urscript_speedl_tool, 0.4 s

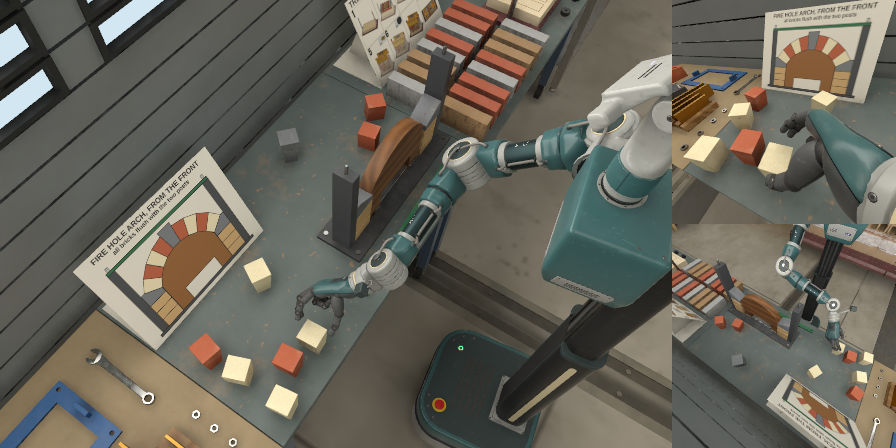R -40 1262 484, -33 74 -58, -87 -1 49, 69, tips 15 4 125, 24 89 126, 6 89 125, -10 40 66, -21 39 60. Base. Camera 1369, 0 86 51, 100 -1 0

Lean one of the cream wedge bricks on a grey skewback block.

speedl(in_tool([-0.017, 0.002, 0.025, 0.00, 0.00, 0.00]), a=5)
rq_move(70)
set_thumb([0.000, 0.000, 0.000])
set_index([0.000, 0.000, 0.000])
set_middle([0.000, 0.000, 0.000])
set_ring([0.000, 0.000, 0.000])
set_little([0.000, 0.000, 0.000])
set_base([0.000, 0.000, 0.000])
